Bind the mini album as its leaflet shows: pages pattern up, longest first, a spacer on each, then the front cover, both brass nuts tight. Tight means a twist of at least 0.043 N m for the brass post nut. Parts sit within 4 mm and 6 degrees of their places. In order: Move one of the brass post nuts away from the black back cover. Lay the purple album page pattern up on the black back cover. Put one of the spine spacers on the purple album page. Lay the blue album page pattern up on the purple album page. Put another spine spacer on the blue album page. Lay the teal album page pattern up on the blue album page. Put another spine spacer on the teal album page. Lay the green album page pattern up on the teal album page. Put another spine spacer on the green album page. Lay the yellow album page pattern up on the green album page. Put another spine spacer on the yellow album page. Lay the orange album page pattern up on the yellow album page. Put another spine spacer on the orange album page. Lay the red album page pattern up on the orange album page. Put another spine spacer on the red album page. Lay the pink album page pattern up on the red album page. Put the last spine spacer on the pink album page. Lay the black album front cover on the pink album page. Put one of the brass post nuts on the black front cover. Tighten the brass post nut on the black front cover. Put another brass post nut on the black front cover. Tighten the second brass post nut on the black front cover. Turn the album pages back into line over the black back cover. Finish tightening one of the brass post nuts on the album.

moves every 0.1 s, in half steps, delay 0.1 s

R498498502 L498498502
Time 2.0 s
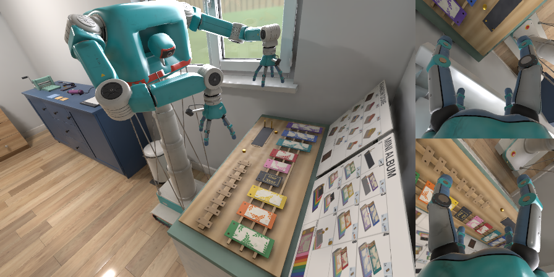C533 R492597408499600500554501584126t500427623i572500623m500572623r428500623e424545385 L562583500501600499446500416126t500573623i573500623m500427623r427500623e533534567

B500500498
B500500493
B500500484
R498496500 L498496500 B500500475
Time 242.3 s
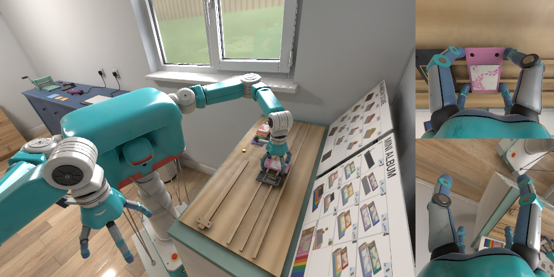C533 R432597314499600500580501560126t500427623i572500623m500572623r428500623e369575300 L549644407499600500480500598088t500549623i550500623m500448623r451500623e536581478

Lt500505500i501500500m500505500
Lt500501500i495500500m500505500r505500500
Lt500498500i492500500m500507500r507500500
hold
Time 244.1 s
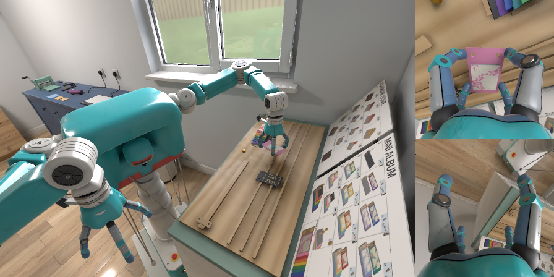C533 R432597314499600500580501560126t500427623i572500623m500572623r428500623e369575300 L551632428500600499528501596085t500550623i547500623m500452623r453500623e528568494

L505482586500558500500m499506500
L505488586500558500500m499505500
L505494588500558502500m499505500
L505496588500556502500m499505500
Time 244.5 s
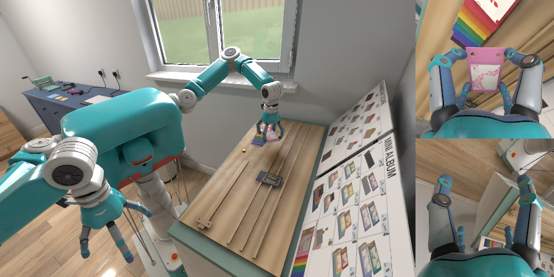C533 R432597314499600500580501560126t500427623i572500623m500572623r428500623e369575300 L552629446500600499565500576085t500550623i547500623m500452623r453500623e518555505

L505498588500558500500m499506500
L505498588500558500500m499506500
L504498580500552500500m499506500
L504498567500544498500m499505500
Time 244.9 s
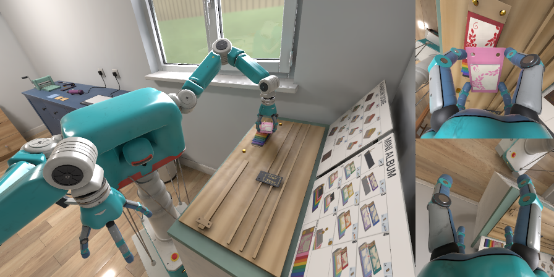C533 R432597314499600500580501560126t500427623i572500623m500572623r428500623e369575300 L553630465500600499590501543085t500550623i547500623m500452623r453500623e507545510

L503498547500532498500m499505500
L500498528500520500500m499505500
L500498514m499506500r507500499
Lm499506500
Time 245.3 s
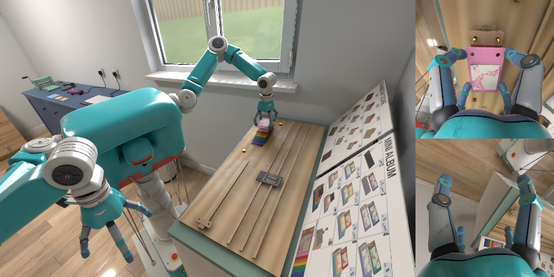C533 R432597314499600500580501560126t500427623i572500623m500572623r428500623e369575300 L554630473500600499597500524085t500550623i547500623m500452623r453500623e502542512

Lm499506500
Lm499506500r506500500
Lm498506500
Lm498506500
Lm498506500r507500500
Lm498505500
Lm498505500
Lm498506500
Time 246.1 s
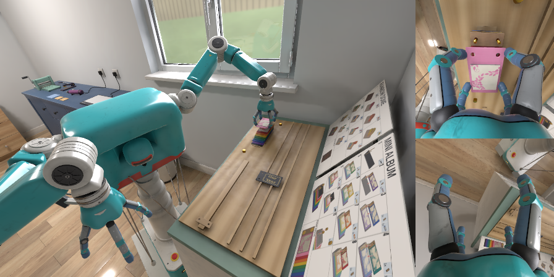C533 R432597314499600500580501560126t500427623i572500623m500572623r428500623e369575300 L554630474500600499597500524085t500550623i547500623m500452623r453500623e502542512

L500498502m498506500
L503500507500502500500m498506500
L508502513m498506500
L510504516m498506500
L508508513m498506500
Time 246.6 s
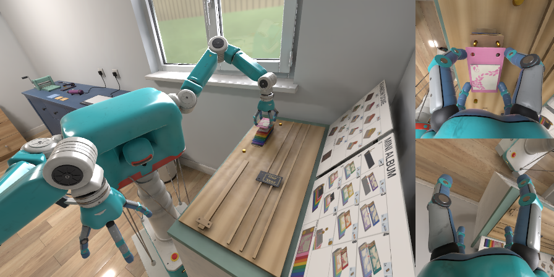C533 R432597314499600500580501560126t500427623i572500623m500572623r428500623e369575300 L554630475500600499597500523085t500550623i547500623m500452623r453500623e502542512

L505510509502500500500m498506500
L501512504i497500500m498506500
L500514502m498506500
L498514500m498506500
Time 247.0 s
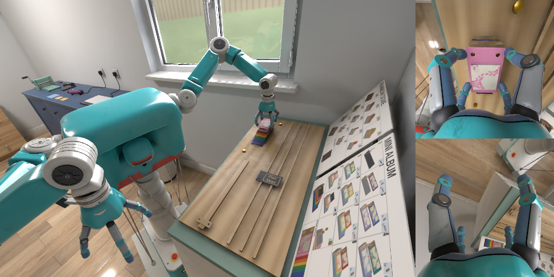C533 R432597314499600500580501560126t500427623i572500623m500572623r428500623e369575300 L556633477500600500597500523085t500550623i547500623m500452623r453500623e504543512

L498516500m498506500
L498514502m498506500
L500508502m498506500
Lm498506500
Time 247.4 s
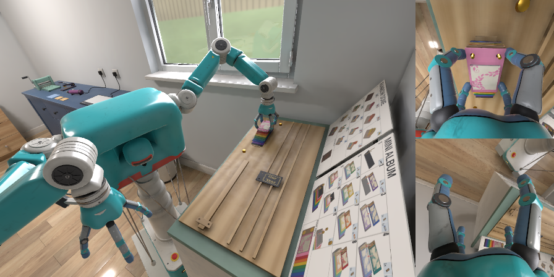C533 R432597314499600500580501560126t500427623i572500623m500572623r428500623e369575300 L556636476500600500597500523085t500550623i546500623m500452623r453500623e505544511

Lm498506500
Lm498506500
Lm498506500
Lt500499500i499500500m499503500r503500500
Lt500501500i500500501m500501500r500500501
Lt500502500i502500500m500498500r498500500
Lt500503500i503500500m500497500r497500500
Lt500504500i504500500m500496500r497500500
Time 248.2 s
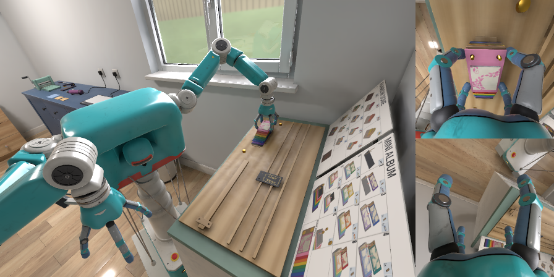C533 R432597314499600500580501560126t500427623i572500623m500572623r428500623e369575300 L556637476500600500597500523088t500552623i548500623m500450623r451500624e505545511

Lr497500500
Lt500501500
Li504500500m500498500r497500500
hold
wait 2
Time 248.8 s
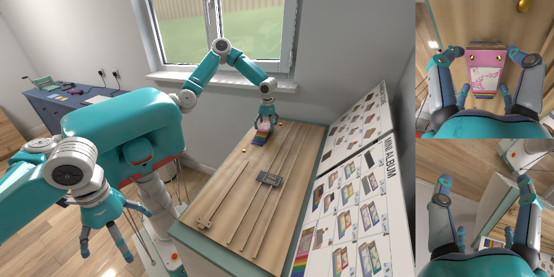C533 R432597314499600500580501560126t500427623i572500623m500572623r428500623e369575300 L556637476500600500597500523095t500554623i554500624m500446623r446500624e505545511

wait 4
L500496500503502496500
L500494500507504495500
L498494500509504495500
L498494500509502495500
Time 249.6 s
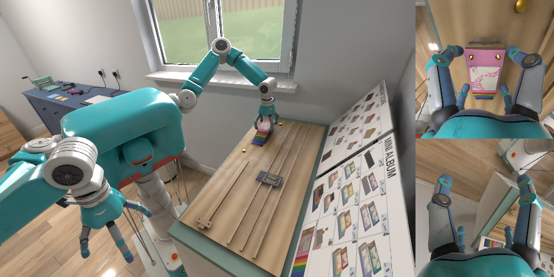C533 R432597314499600500580501560126t500427623i572500623m500572623r428500623e369575300 L556637476502600503598498521095t500554623i554500624m500446623r446500624e505544511

hold
hold
hold
Lt500493500i496500500m500505500r504500500
hold
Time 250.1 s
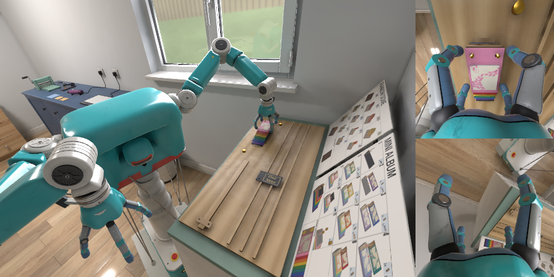C533 R432597314499600500580501560126t500427623i572500623m500572623r428500623e369575300 L556636476504600506598495520095t500554623i554500624m500446623r446500624e505544511

Lt500495500i496500500m500505500
Li496500500m500505500r504500500
Lt500504500i496500500r504500500
Li501500500m500500499
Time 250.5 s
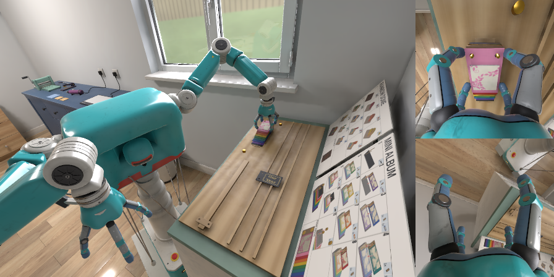C533 R432597314499600500580501560126t500427623i572500623m500572623r428500623e369575300 L556636476504600506598495520085t500549623i550500623m500451623r450500624e505544511

Lt500498500i497500500m500504500
Lt500495500i493500500m500508500r507500500
Lm500508500
Lt500496500m500508500r508500500
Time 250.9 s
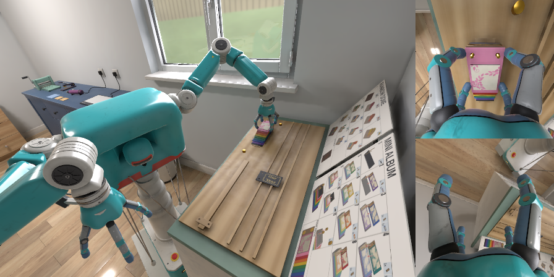C533 R432597314499600500580501560126t500427623i572500623m500572623r428500623e369575300 L556636476504600506598495520084t500550623i548500623m500453623r451500624e505544511

Lm500507500
hold
hold
L500500502498500502500r507500499
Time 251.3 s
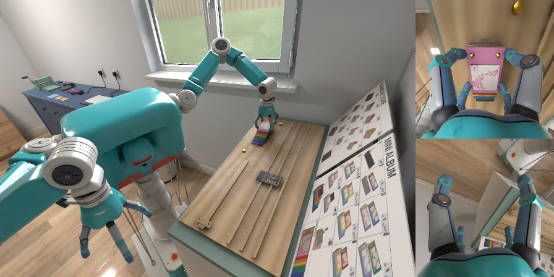C533 R432597314499600500580501560126t500427623i572500623m500572623r428500623e369575300 L556636476504600506598495520083t500549623i547500624m500453623r452500624e505544511

L500500502495500503500
L500502502493500503500
L500502502493500503500
hold
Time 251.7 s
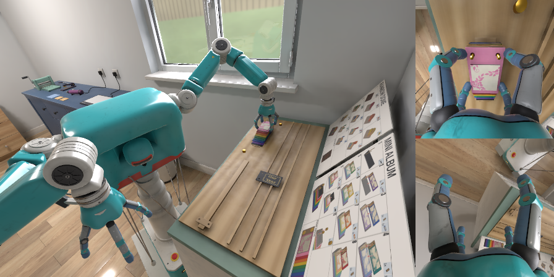C533 R432597314499600500580501560126t500427623i572500623m500572623r428500623e369575300 L556637476502600503598498520082t500549623i547500624m500453623r452500623e505544511

L498500500498500502500
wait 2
L500498502t500497500i496500500m500505500r505500500
Lt500499500i499500500m500502500r502500500
Lt500501500i501500500m500499500r499500500
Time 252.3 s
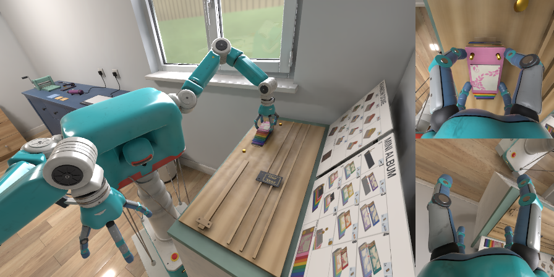C533 R432597314499600500580501560126t500427623i572500623m500572623r428500623e369575300 L556637476501600502598499520082t500549623i547500624m500453623r452500623e505545511

Lt500502500i502500500m500498500r498500500
Lt500504500i503500500m500497500r497500500
Lt500505500i504500500m500496500r496500500
Li504500500
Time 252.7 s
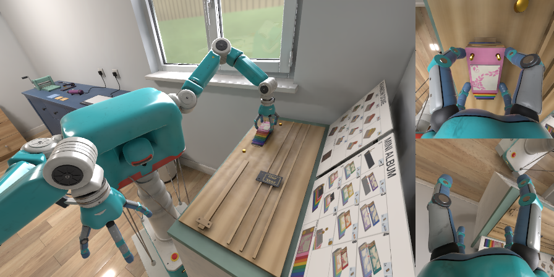C533 R432597314499600500580501560126t500427623i572500623m500572623r428500623e369575300 L556637476501600502598499520087t500551623i549500624m500451623r449500623e505545511

Lt500501500m500496500
Li502500500
hold
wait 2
L498486500t500504500i504500500m500496500r496500500
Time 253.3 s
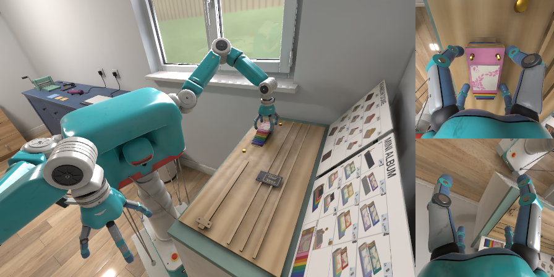C533 R432597314499600500580501560126t500427623i572500623m500572623r428500623e369575300 L556637476501600501598499520095t500554623i553500624m500446623r447500623e505545511

L498474500t500508500i508500500m500492500r492500500
L495462495498498500500
L490458484498492502500
L476470462498480502500r498500500
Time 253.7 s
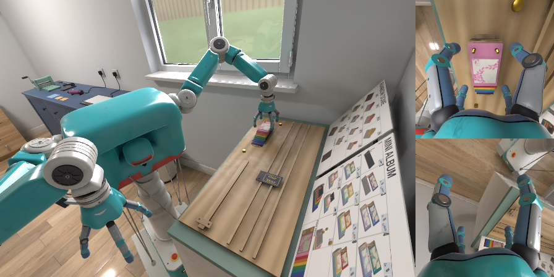C533 R432597314499600500580501560126t500427623i572500623m500572623r428500623e369575300 L555631475501600501598499522109t500561623i560500624m500439623r440500623e503543512

L462488442500468500500
L449498421500458500500
L445500413500454500500
L441500408500452500500
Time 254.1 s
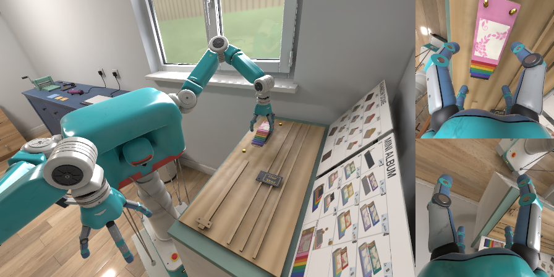C533 R432597314499600500580501560126t500427623i572500623m500572623r428500623e369575300 L546629461500600501589500545110t500562623i561500624m500438623r439500623e504542511

L441502408498450500500
L442504406498450500500
L441504408500450500500
L441506408500450500500
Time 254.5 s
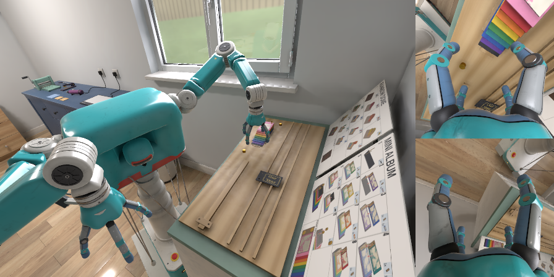C533 R432597314499600500580501560126t500427623i572500623m500572623r428500623e369575300 L534630442501600500567499574110t500562623i561500624m500438623r438500623e512548507

L441506408500448500500
L441504408500450500500e571590430
L440504406500450500500
L439506408500450500500
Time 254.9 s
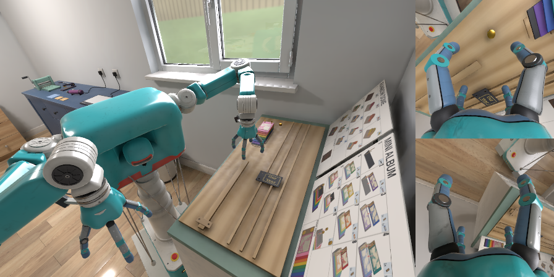C533 R432597314499600500580501560126t500427623i572500623m500572623r428500623e369575300 L521631422500600501536499593110t500562623i561500624m500438623r438500623e528567495

L439508408500448500500
L441506408498450500500
L439504408498450500500
L439504410500450500500
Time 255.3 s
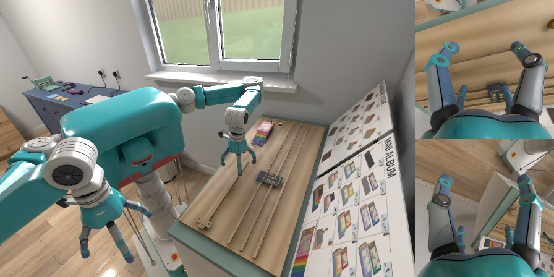C533 R432597314499600500580501560126t500427623i572500623m500572623r428500623e369575300 L508633402500600500500500600110t500562623i561500624m500438623r438500623e537583471

L439506408500450498500
L441506408500450498500
L439504410498450500500e475516389
L439504410498450500500
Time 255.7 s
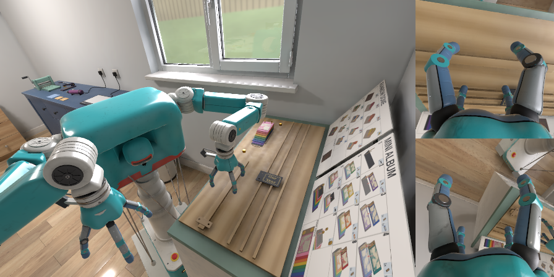C533 R432597314499600500580501560126t500427623i572500623m500572623r428500623e369575300 L496635381500600501464499593110t500562623i561500624m500438623r438500623e535591444

L439504408498450500500
L441504408498452500500
L441504412500452500500
L448504419500456498500
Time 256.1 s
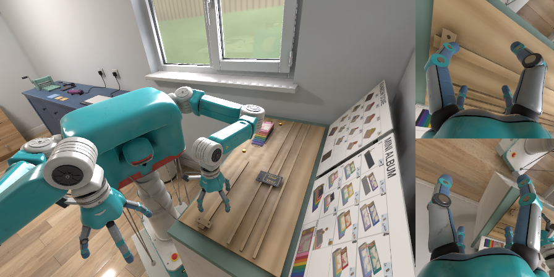C533 R432597314499600500580501560126t500427623i572500623m500572623r428500623e369575300 L483636361500600500432499574110t500562623i561500624m500438623r438500623e527593422

L456504432498462498500
L469502453498474500500
L480500473498484500500
L490498488
